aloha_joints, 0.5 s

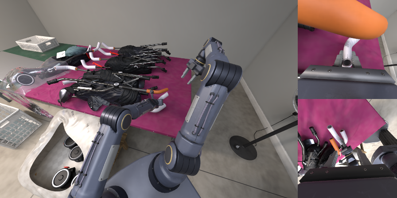R joints 34 23 -16 54 13 101 47, 403 -528 1096, 11 39 -91, -99 9 -8, 60. L joints -51 82 -3 60 -36 2 49, 496 -394 853, 42 -67 -62, -64 -70 32, 24. Torso joints 494. Camera 42 -41 1506, 59 -32 -74, -48 -88 0
[-0.889, 1.435, -0.049, 1.054, -0.634, 0.029, 0.848, 0.22, 0.597, 0.406, -0.276, 0.943, 0.229, 1.767, 0.829, 0.55, 0.494]

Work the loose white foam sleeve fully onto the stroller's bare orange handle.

[-1.163, 1.204, -0.364, 1.459, -0.632, -0.194, 0.966, 0.19, 0.597, 0.407, -0.276, 0.940, 0.230, 1.768, 0.829, 0.55, 0.494]
